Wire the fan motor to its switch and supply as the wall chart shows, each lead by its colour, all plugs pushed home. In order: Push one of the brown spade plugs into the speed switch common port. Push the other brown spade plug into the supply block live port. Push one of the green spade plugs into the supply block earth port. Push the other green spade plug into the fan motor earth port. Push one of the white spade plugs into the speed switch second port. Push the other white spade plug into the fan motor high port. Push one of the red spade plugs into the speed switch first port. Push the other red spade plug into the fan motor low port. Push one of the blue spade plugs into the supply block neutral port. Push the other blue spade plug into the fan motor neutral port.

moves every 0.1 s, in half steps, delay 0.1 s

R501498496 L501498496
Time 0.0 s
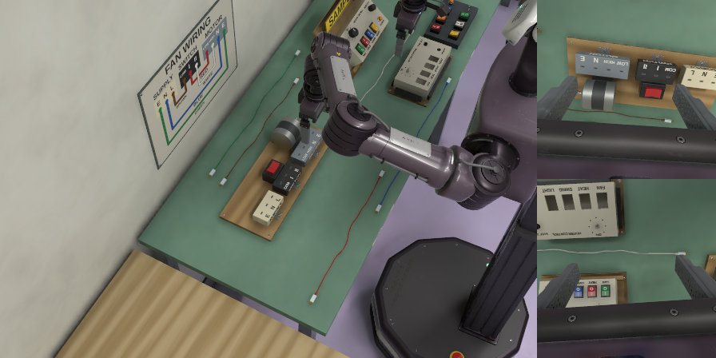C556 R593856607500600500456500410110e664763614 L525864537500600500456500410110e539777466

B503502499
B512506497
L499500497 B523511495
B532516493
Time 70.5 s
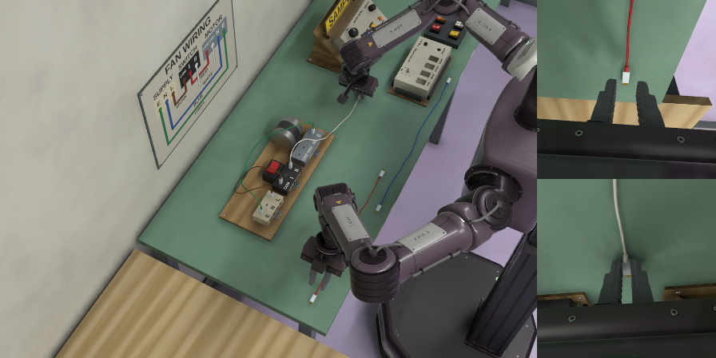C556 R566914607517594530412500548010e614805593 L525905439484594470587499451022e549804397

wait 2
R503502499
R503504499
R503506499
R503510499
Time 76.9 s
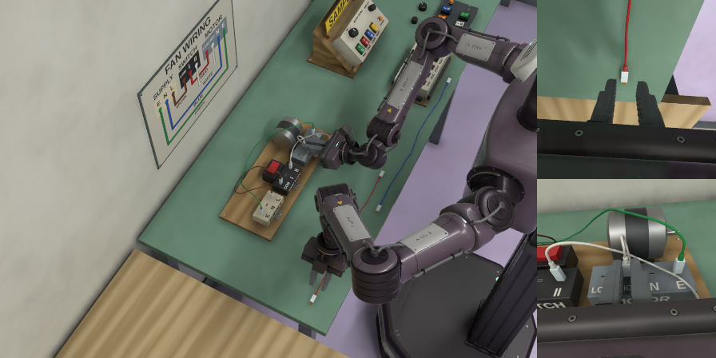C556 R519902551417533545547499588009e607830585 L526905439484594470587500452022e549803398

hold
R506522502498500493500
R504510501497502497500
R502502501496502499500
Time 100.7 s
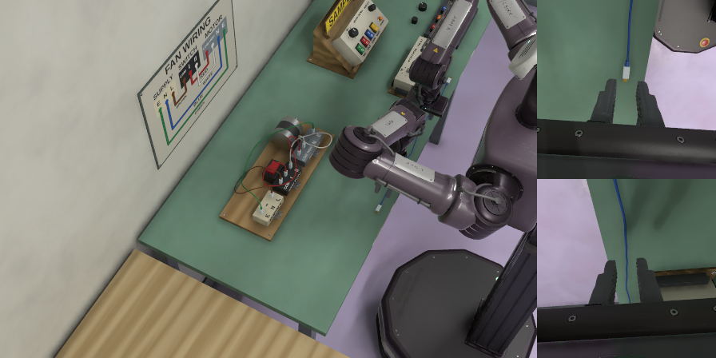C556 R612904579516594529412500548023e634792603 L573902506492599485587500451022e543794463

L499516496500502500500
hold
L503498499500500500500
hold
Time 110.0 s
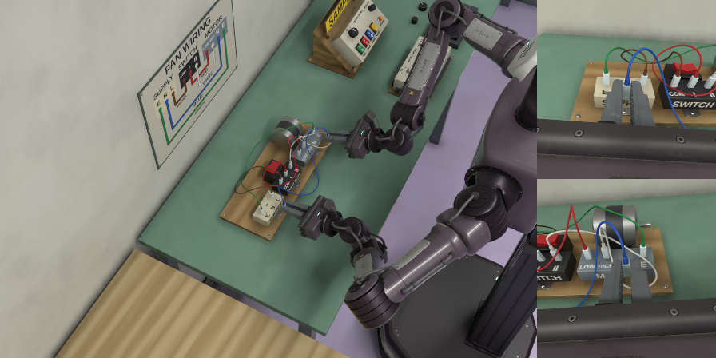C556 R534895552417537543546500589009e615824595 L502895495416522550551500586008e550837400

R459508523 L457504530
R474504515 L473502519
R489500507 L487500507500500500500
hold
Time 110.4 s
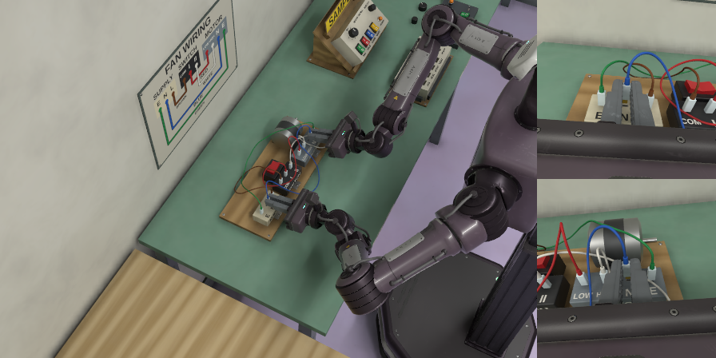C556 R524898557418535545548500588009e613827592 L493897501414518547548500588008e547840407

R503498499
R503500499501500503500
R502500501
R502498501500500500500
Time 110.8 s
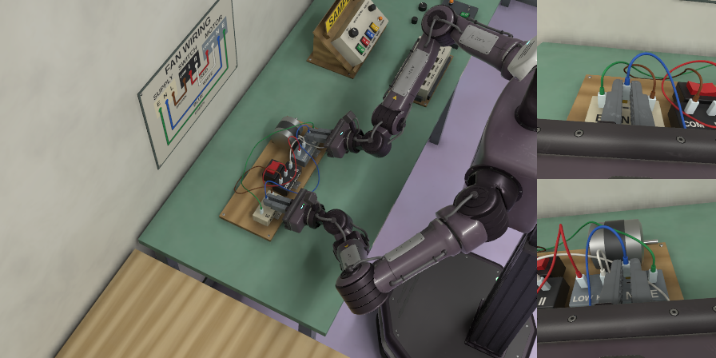C556 R523898557418535545548500588009e612826592 L492898501414518547548500588008e547840407

hold
hold
hold
hold
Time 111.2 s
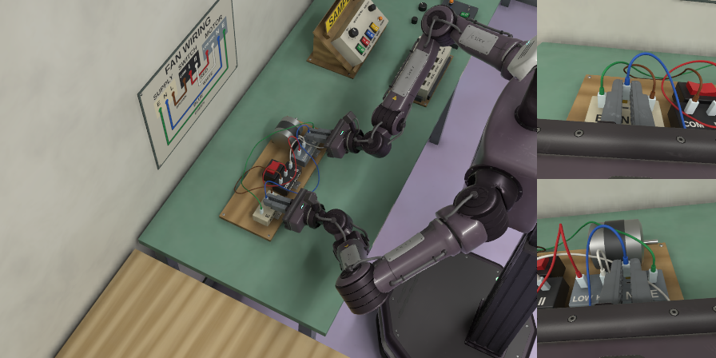C556 R523898557418535545548500588009e613826592 L492898501414518547548500588008e547840407

R504498501 L504498501
R503498503
hold
L504498501
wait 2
L503502503501500503500
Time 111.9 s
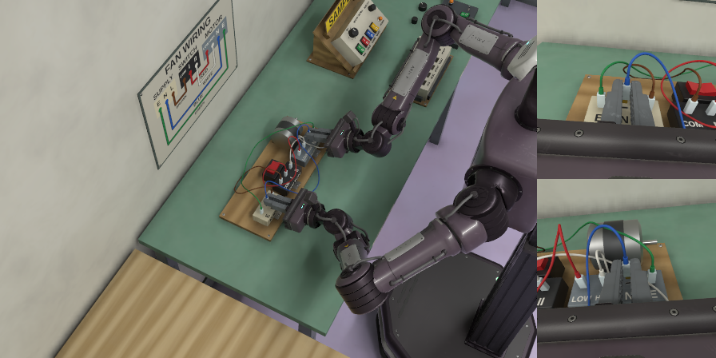C556 R523898558418535545548500588009e613826592 L492898501414518547548500588008e547840407

L503506503503500503500
L502508501
L502508501
L504508501
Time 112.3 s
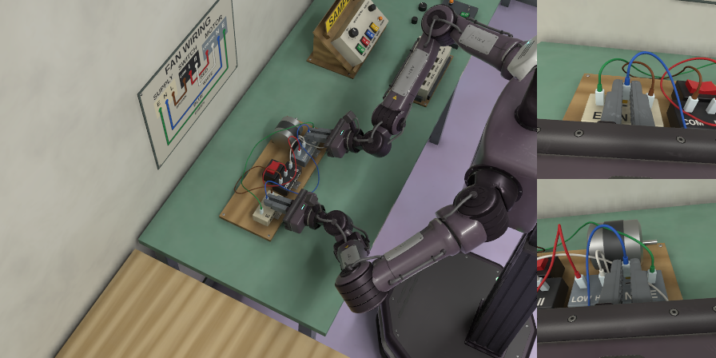C556 R523898558418535545548500588009e613826592 L492899502413517547548499588008e547842408

L503512499498500499500
L503524497494500498500
L504536495491500495500e497504510
L504548493488500492500e498504508
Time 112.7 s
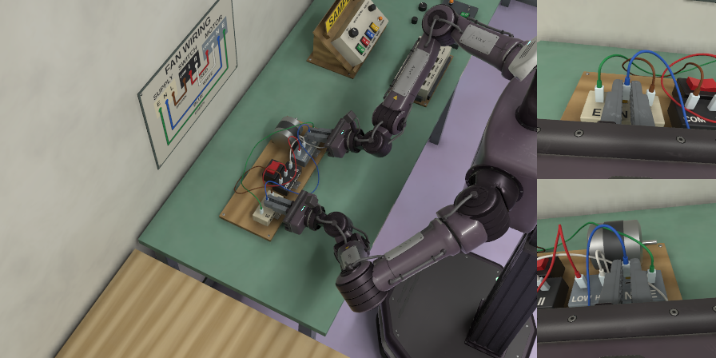C556 R523897557418534545548500588009e613826592 L492900502413516547548500588008e547843409

L506556494487502489500e499504504
L506556494
hold
hold
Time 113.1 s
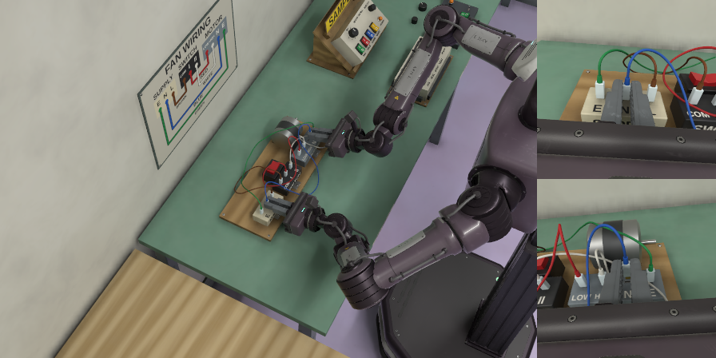C556 R524897558418534545548500588009e613826592 L492902501413515547548501588008e546843411

hold
L506530495492500491500
L504516499496500492500
L502504501499500496500
L502496501501500498500
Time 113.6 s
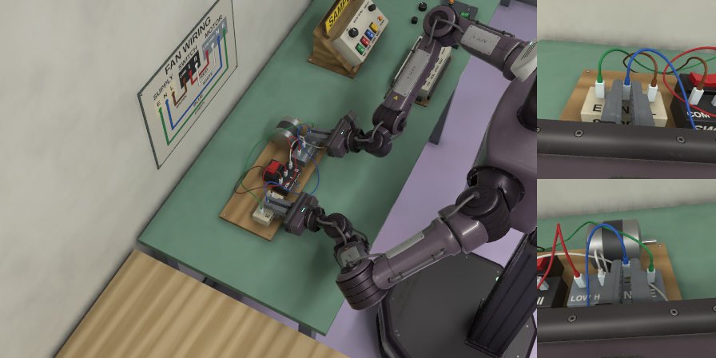C556 R523898558418535545548500588009e613827592 L492902501413516547548501588008e546843411

L502494501503500499500
hold
hold
hold
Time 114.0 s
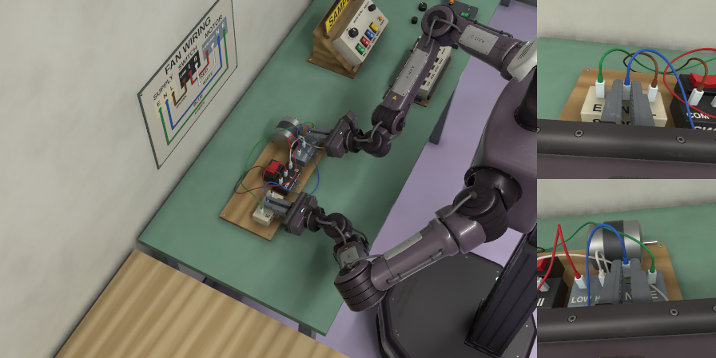C556 R523898558418535545548500588009e613826592 L492902501413517547548499588008e546843410

L503494503499500502514
hold
hold
hold
hold
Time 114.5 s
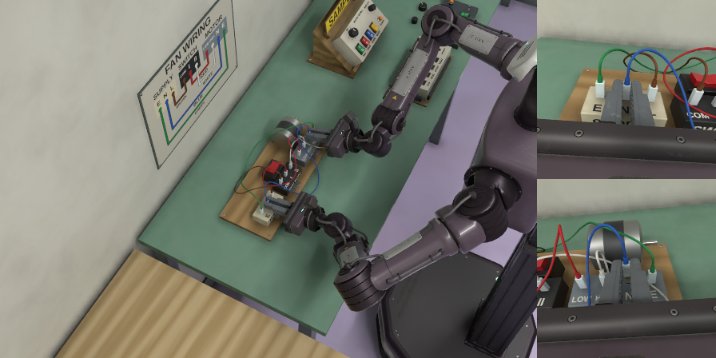C556 R523898558418535545548500588009e613826592 L492902501413517547547500588008e546843410

hold
L503502499
hold
hold
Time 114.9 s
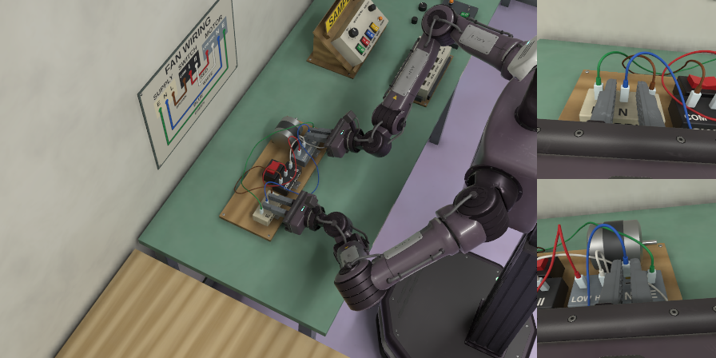C556 R523898558418535545548500588009e613826592 L492901502413516547548500588022e546843410

hold
R504504501499500502500
R504508501501500503500
R502508501501500503500
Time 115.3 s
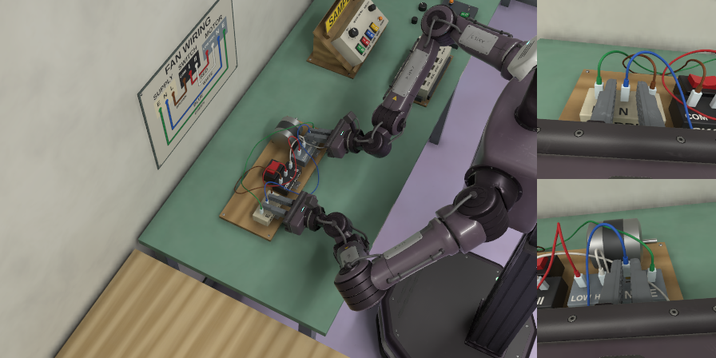C556 R523899558417534545548500588009e612826592 L492901502413516547548500588022e546843410

R502508501
R502508501
R504512499501500498500
R506518500501498496500
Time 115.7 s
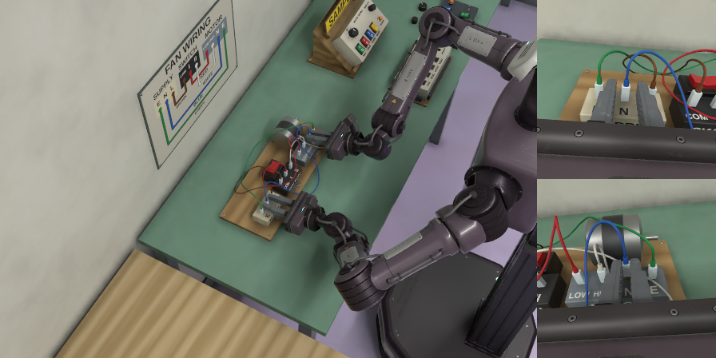C556 R523900557417533545548500588009e611826590 L492901502413516547548500588022e546843410

R506528500500496494500
R508536501501496492500
R508542501499496489500
hold
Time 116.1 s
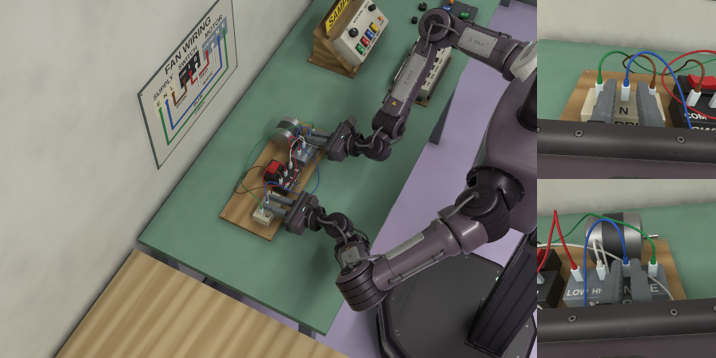C556 R523902557416532545547499588009e609825589 L492901501413516547548500588022e546843410

R508534501
hold
hold
R506522500498500493500
R506510502497502495500
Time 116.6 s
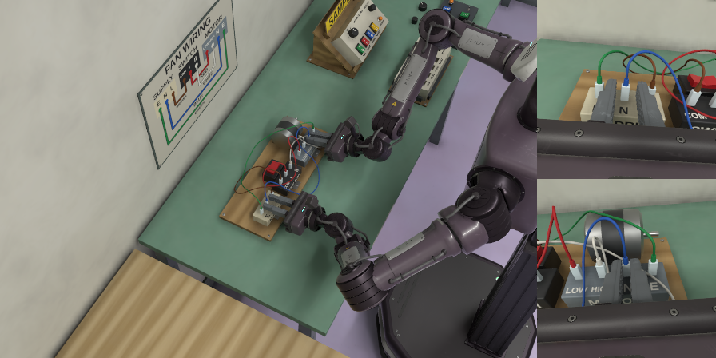C556 R523902557416532545547499588009e609826589 L492901501413516547548500588022e546843410

R504502501497502497500
R502498501496502499500
R502496501497502501500
hold
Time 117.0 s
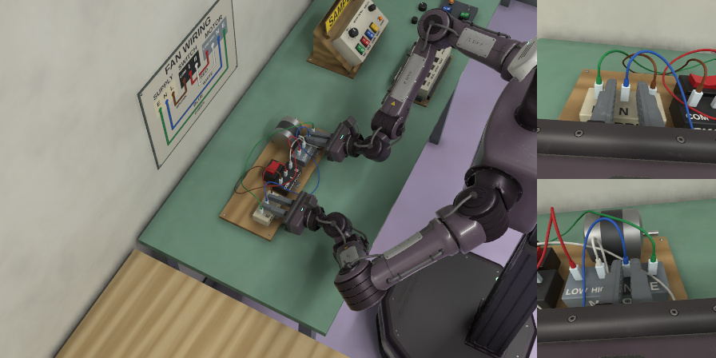C556 R523902558417533545548500588009e610827589 L492902502413516547548500588022e546843410

hold
hold
R502496501500500500514
hold
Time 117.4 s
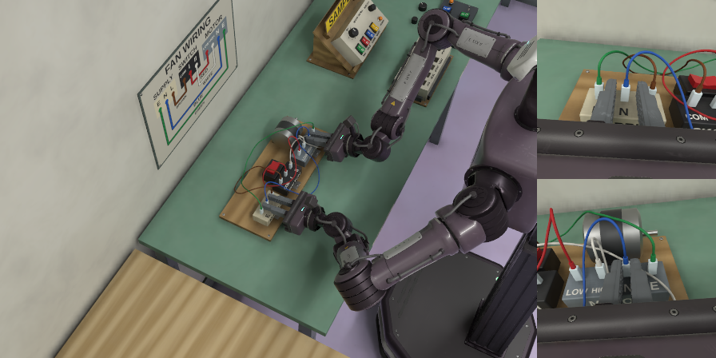C556 R523902558418534546548500587009e610827590 L492901502413516547548500588022e546843410

hold
hold
hold
hold
hold
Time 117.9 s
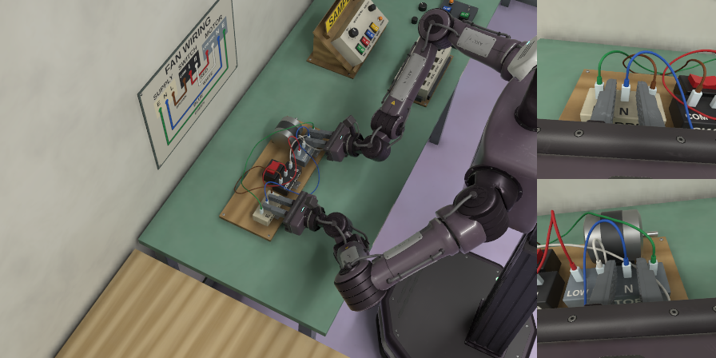C556 R523902558418533546549500587023e610827590 L492901502413516547548500588022e546843410

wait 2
R519496491 L519496491
R540488481 L538488480
R555462473 L553462473
R560434471 L560434471e519482454
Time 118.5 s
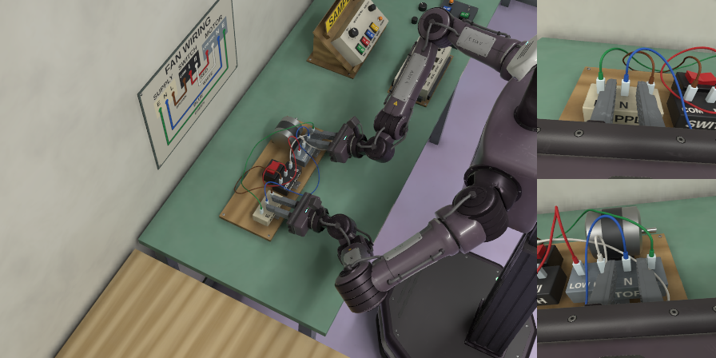C556 R527901555417534545548500588023e611826590 L496900500413516547548500588022e547843408

R545408477 L547410477e521472448
R528394486 L527396488e518460451
R519404493 L516404495e515460461
R514422496502500501500 L516420495e514468469
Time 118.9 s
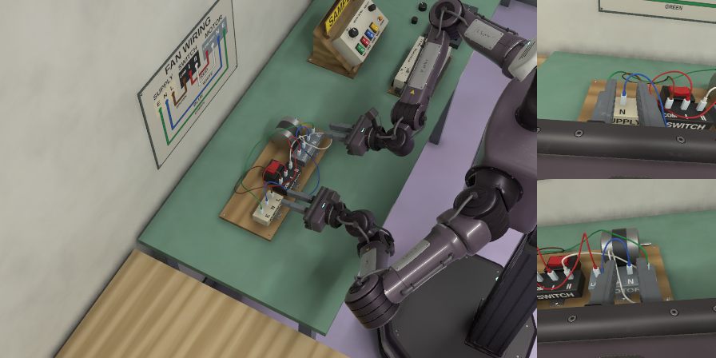C556 R536882550417534545548500588023e619825598 L505882494413517547547500588022e551836397

R512444495 L514444494e511478478
R510462495 L510464495
R507482498 L507482498
hold
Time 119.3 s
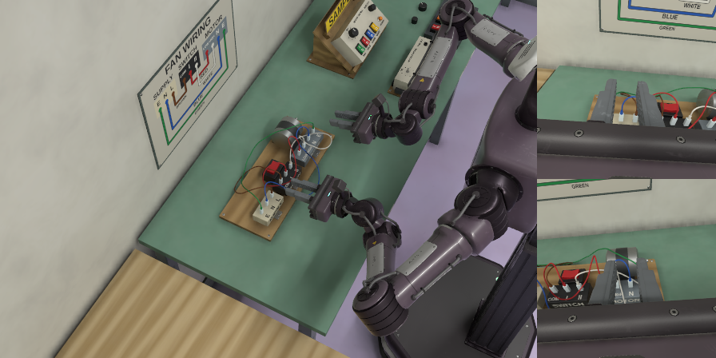C556 R539870549417533546548500588023e626830601 L508870493413516547547500588022e554830391

R502498501
hold
hold
hold
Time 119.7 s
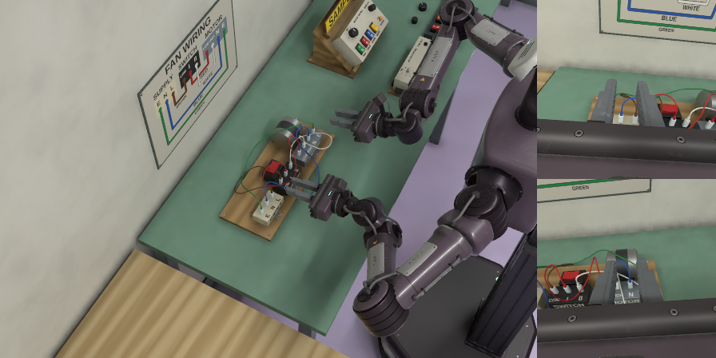C556 R539868549418533546548500587023e626829601 L508869493413516547548500588022e554830391

hold
hold
hold
hold
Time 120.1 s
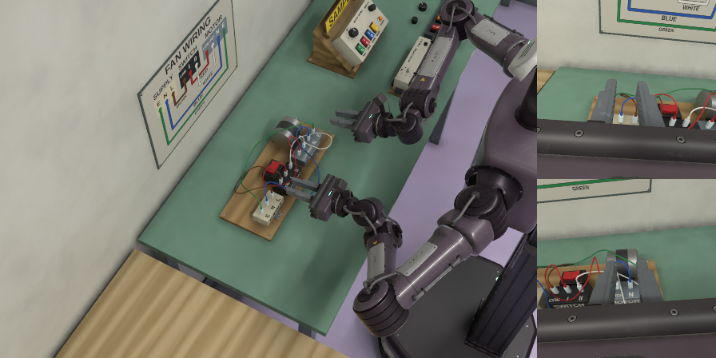C556 R539868549417533546548500588023e626829601 L508869493413516547548500588022e554830391

hold
hold
hold
hold
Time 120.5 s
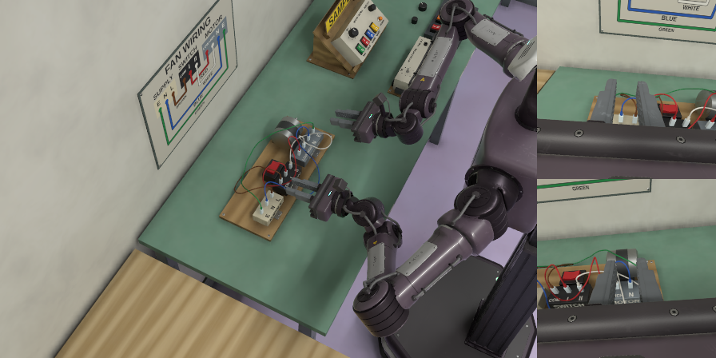C556 R539868549417533546548500588023e626829601 L508869493413516547548500588022e554830391

done
